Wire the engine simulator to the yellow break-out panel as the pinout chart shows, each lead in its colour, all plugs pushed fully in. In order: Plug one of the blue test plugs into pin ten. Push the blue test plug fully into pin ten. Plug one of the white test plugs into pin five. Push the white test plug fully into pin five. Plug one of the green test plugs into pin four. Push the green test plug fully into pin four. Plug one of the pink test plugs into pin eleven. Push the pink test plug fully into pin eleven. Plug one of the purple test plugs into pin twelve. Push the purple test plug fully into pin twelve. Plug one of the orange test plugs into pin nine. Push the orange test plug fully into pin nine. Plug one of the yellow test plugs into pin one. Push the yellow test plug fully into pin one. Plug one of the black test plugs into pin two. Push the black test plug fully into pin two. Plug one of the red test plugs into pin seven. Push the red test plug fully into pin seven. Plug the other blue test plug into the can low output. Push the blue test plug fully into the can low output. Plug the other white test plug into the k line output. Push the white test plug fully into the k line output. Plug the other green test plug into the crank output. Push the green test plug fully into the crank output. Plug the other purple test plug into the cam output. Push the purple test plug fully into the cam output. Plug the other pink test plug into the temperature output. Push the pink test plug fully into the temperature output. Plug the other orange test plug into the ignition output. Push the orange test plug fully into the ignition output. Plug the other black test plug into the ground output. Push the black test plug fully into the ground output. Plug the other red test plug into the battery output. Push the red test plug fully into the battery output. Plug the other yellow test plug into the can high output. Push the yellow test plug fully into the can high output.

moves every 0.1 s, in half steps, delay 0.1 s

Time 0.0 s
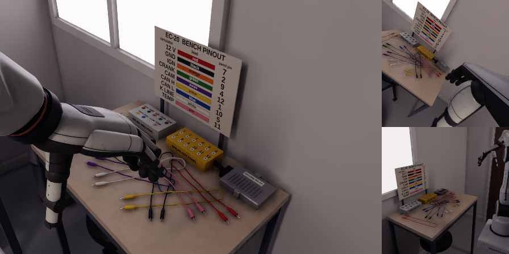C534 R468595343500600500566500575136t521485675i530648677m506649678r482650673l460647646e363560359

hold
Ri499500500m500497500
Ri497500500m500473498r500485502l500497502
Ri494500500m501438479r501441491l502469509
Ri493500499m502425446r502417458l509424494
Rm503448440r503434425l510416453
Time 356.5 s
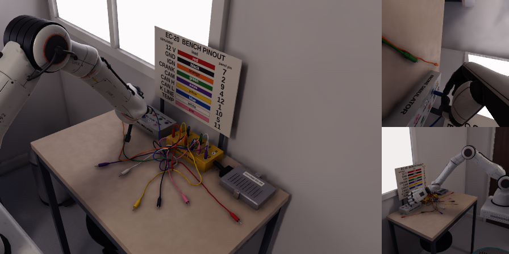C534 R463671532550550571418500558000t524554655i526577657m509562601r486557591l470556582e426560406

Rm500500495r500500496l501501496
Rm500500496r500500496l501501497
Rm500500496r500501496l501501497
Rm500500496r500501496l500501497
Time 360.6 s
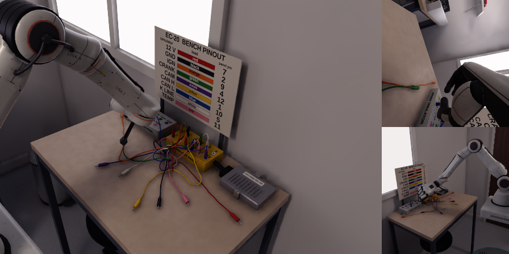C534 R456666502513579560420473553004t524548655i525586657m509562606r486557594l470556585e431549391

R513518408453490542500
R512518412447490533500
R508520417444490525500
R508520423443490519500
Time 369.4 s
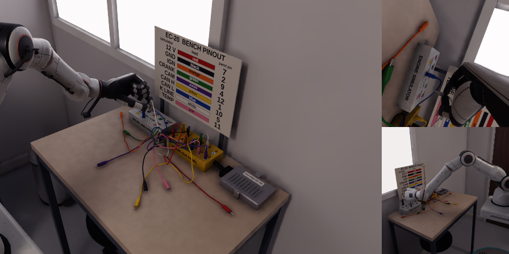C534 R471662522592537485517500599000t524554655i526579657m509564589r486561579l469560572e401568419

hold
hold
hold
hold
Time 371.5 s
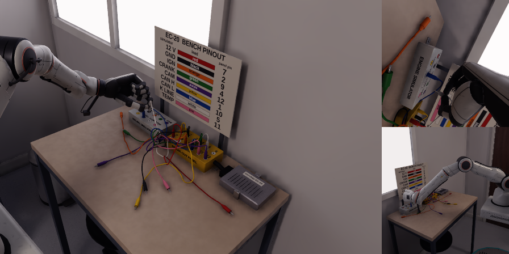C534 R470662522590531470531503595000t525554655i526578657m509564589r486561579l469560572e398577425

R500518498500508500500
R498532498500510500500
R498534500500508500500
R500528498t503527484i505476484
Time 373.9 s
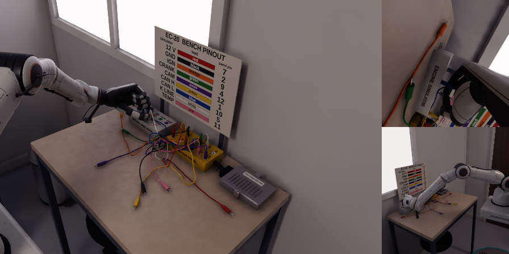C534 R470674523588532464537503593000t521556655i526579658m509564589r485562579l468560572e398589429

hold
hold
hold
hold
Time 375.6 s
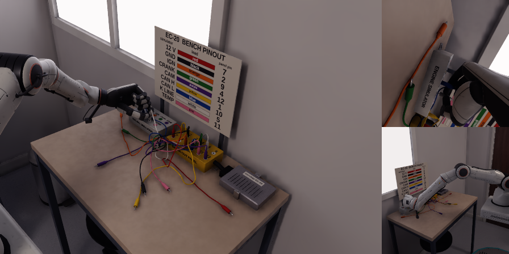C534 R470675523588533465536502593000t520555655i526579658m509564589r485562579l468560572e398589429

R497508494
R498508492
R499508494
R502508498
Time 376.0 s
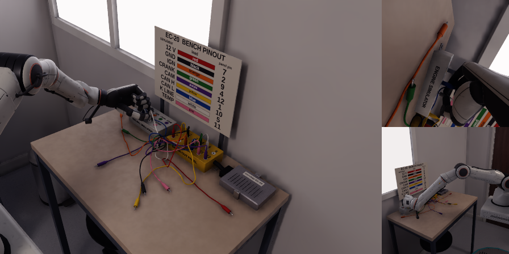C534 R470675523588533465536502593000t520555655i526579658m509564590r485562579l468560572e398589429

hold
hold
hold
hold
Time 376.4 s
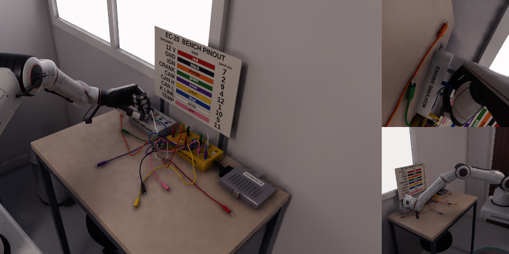C534 R470675523588533465536502593000t520555655i526579658m509564589r485562579l468560572e398589429

hold
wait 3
R499502496t508524486i505476484m500500501r500499501l501499501
R500498498500500500500t506513492i502487491m500498506r501497504l501498505
Rt504499498i500500497m499498512r500498508l501497509
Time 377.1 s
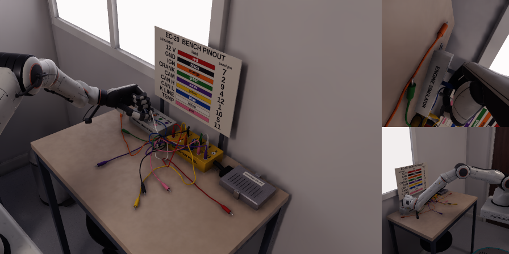C534 R470675523588533465536502593000t520555655i526579658m509564590r485561580l469559573e398589429

R502496498500500500500t504494500i499505499m499499512r500498508l501498507
R503486495506500509500t504495500i499506500m499500509
R509478492510500519500t502495500m500502507r500500503l501500502
R511472492512502522500t501498500i500501500m500501506r500500503l501500502
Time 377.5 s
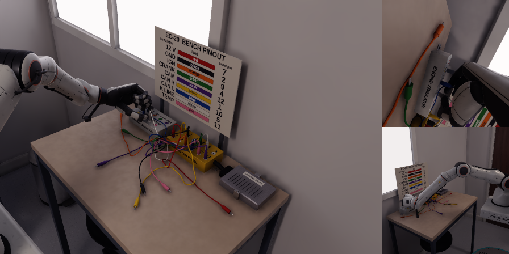C534 R470674523586538467535501594002t525549655i525585657m509561603r486558589l469556581e398586428

R507476493512502520500t499500500i500499500m500500503r500500503l501500502
R503484495507502513500t499501500m500500499r500500503l500500502
Rr500499502l500500502
Rm500500499r500499502l501499502
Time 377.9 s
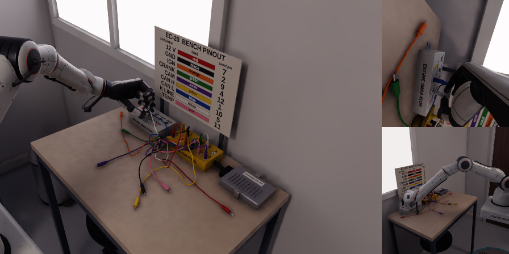C534 R471671522581550468536500593003t524549654i525585657m509562606r486558592l469556583e401577424

R500496498t500502500i500497500
Rt500505500i501495500
Ri501494499
Rt500504500i501494499
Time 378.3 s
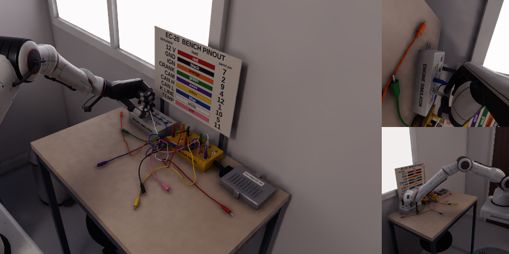C534 R471671522581550468537500593000t524552655i526581657m509562605r486557594l470555585e401577424

Rt500498500i500495500
Ri500495500
Rt501509495i501492495m500500498r500500498l500501498
Rt503520490i504484489m500500496r500500496l501500496
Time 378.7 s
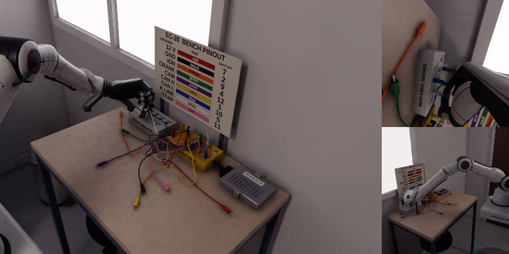C534 R471671522581550468537500593000t524552654i526575656m509561605r486557593l470555585e401577425

Rt503524488i504481487m500500495r500500496l501501496
Rm500500495r500500496l501501496
Rt504523488i505480487m500500495r500500496l501501496
Rt504524486i505478485m500500496r500501496
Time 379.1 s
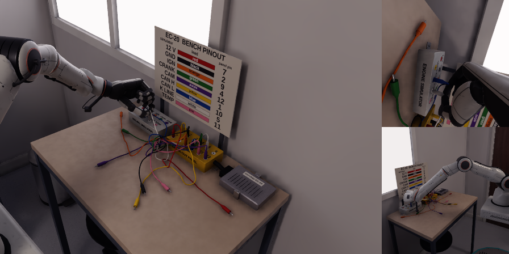C534 R471671522581550468537500593000t524554654i526576657m509562598r486557588l470557579e401577425

Rt504526485i505477484m500500496r500501496l500501497
Ri505476484m500500496r500501496l500501497
R500502498m500500496r500501496l500501497
R498506498500500502500t504526485m500501496r499501496l500501497
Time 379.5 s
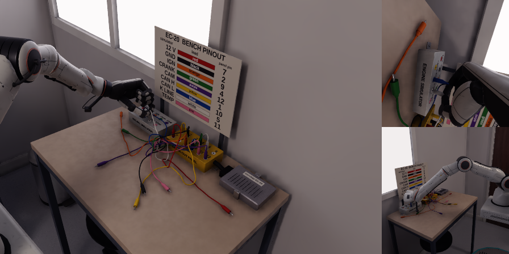C534 R471671522581549468537500593000t524555654i527576657m509562593r486558583l470558575e401577425

R498514498
R497524496m500502498r499502498l500501498
R497532494500500502500
R495538493
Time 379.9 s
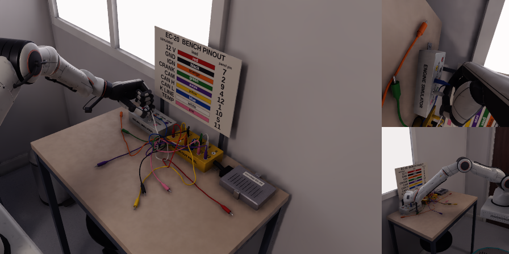C534 R471672523581550468537500593000t522556655i527576657m509564590r486560580l469559572e401579425

R497542493
R496552491
R498558490
R498562490
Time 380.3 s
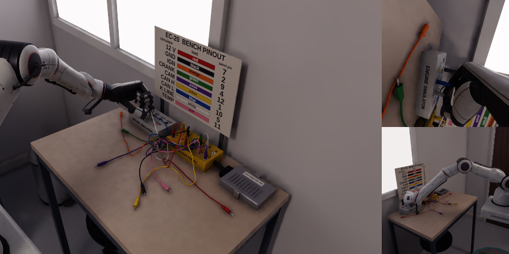C534 R471673523581550470536497593000t520556654i526576657m509564589r485560580l469559572e401580426

hold
R498562488
hold
hold
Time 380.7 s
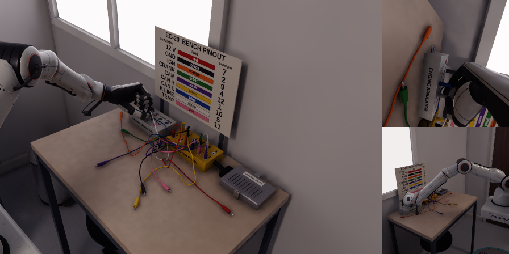C534 R470676523581550470536497593000t513555653i526577657m509564589r485560580l469559572e401581426

R504534487
R504514489
R504496491
R504482491i505474482r500501499
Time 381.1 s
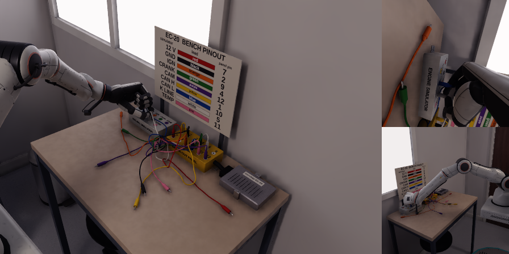C534 R470675523580551469536498593000t515555653i527577657m509564589r485560580l469559572e401581426

R505478493t512523487i504477484m500500501r500501501l500500501
R503478493t509512494i502489492m500498507r500499502l500500504
R503480493t507499499i500503498m500497511r500498507l501497509
Rt503494500i498508500m499500509r500497512l501497509
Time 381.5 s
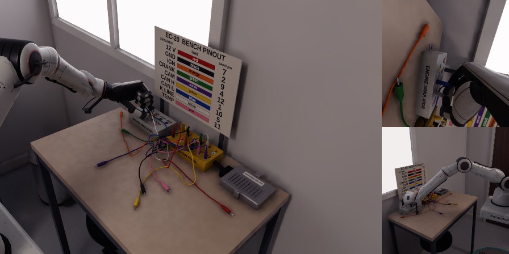C534 R471673523580550469537500593000t523554655i527577657m509562594r486560582l468559575e401579425

Rt501493500i498509500m499500509
Rt500494501m500499505r500499506l501499504
Rt500498500i499501500m500500503l501500502
Ri500499500l501500502
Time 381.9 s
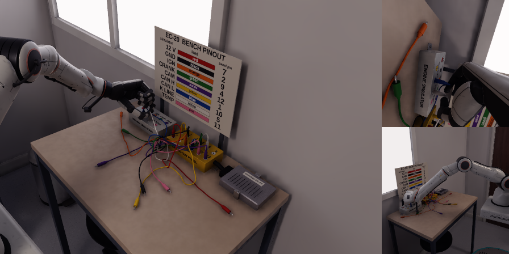C534 R471672522580550468537500593005t524548654i525586657m509562605r486557594l470556585e401578425

Rt500501500
Rm500500501
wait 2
R496492499
R490484502
R479468506502502502500
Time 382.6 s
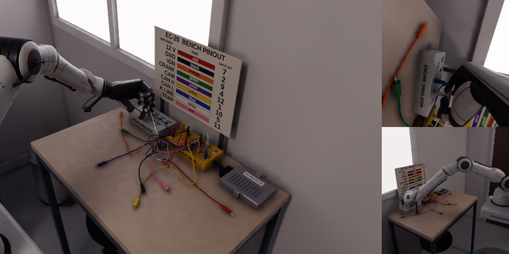C534 R470671523580551468537500593004t525548655i525585657m509561605r486557594l470556585e400577425

R473458509507506503500
R466450513515512503500
R462450513522518506500
R465460511531526510500
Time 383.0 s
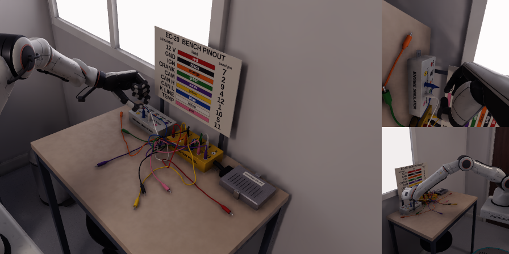C534 R462662525576556467544492589004t525548655i525585657m509561605r486557594l470556585e397575424

R471472508539534513500
R480488502541536514500
R485500499541536514500
R489508496541538514500
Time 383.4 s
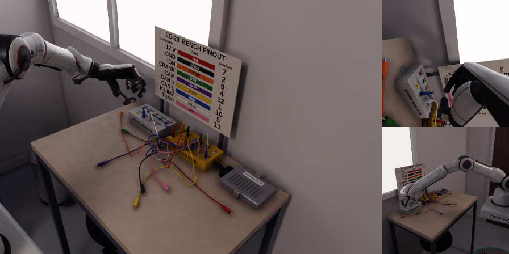C534 R456660527560574470567474569004t525548655i525585657m509561605r486557594l470556585e395576424

R487510494543538514500
R487510494543538512500
R488508492541538512500
R488510492541536514500
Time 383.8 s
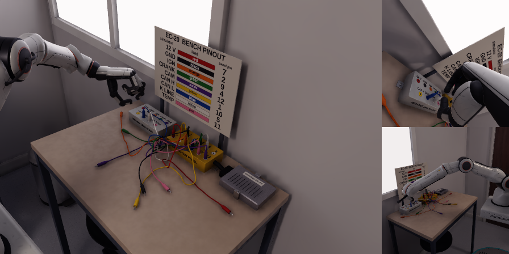C534 R453662527546587480584465541004t525548655i525585657m509561605r486557594l470556585e395578425

R488512492543536514500
R486512492541536514500
R486512492541536514500
R486512490543538514500
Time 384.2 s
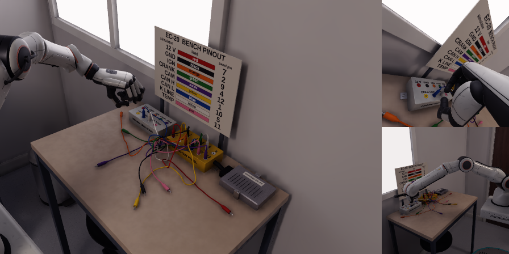C534 R449666527531595503595469500004t525548655i525585657m509561605r486557594l470556585e395576424

R484514489542538516500
R482520491542536516500
R484526491540536515500
R484532491535532514500
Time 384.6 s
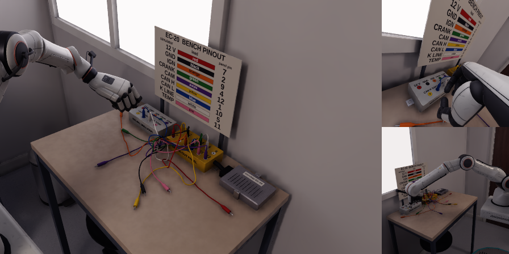C534 R445670527524594524594484470004t525548655i525585657m509561605r486557594l470556585e395573423

R486534492531526510500
R491528494522518506500
R493520495513512506500
R495510497
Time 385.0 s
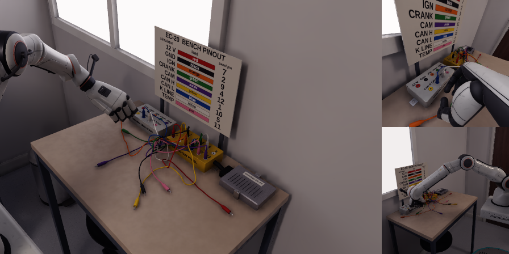C534 R442678527523589539587499451004t525548655i525585657m509561605r486557594l470556585e395573423

R499502496
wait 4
R500496498
hold
hold
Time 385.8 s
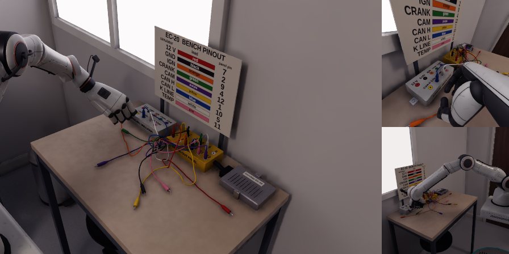C534 R442678527522589539587500450004t525548655i525585657m509561605r486557594l470556585e395574423

hold
R502508500t500504500i501495500
R504520499
R504534501t500504500i500495500
R505540503502500500500t500503500i500495500
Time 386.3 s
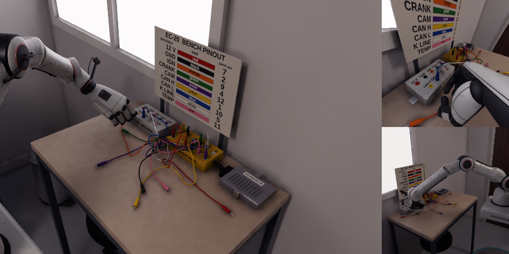C534 R443682527522589539587500450000t525552655i526581657m509562605r486557594l470556585e395577425

R507544503t500503500i500495500
R506540499t500503500i501495500
R502530498t500504500
R500518498t500504500i500497500
